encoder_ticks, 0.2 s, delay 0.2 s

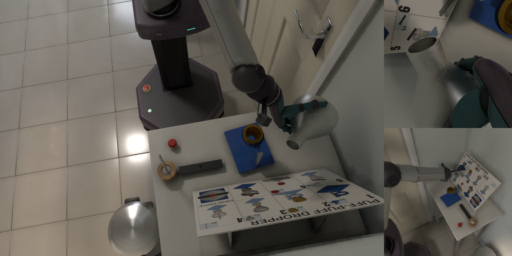R joints -23 37 -5 84 58 41 77, 623 340 1048, 24 96 -17, 14 -21 -97, 96, tips 15 -17 120, 21 111 121, 3 116 119, -13 113 118, -29 106 101. Torso joints 682. Base. Camera 909 5 1790, -40 2 -92, 18 98 -6
1789,2473,1989,3009,2714,2510,2927,96,15,-17,120,21,111,121,3,116,119,-13,113,118,-29,106,101,682,0,0,2048

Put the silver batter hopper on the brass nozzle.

1957,2486,2076,3027,2908,2732,2989,96,14,1,124,20,95,126,5,109,121,-12,107,120,-29,106,101,682,0,0,2048
